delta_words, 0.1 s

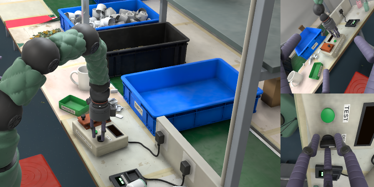R -119 1129 1538, 0 100 0, 45 0 89, 34. L -511 883 1584, 97 15 -18, -20 12 -97, 102. Camera 1209, 2 52 86, 100 -4 0

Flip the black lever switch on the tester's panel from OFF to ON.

R down 1 away 1 ccw 1 L right 0
